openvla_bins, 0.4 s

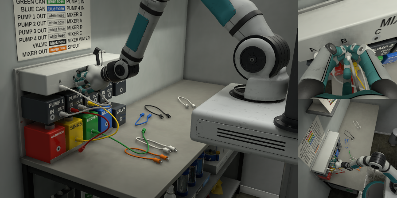R -272 -64 1361, -78 17 61, 48 79 39, 12, tips 0 -11 145, 11 -3 147, 8 12 146, -10 13 146, -12 -3 145. Base. Camera 641, 3 -96 -29

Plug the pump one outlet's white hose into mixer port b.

123 126 130 128 128 128 30 128 128 128 128 128 128 128 128 128 128 128 128 128 128 128 128 128 128
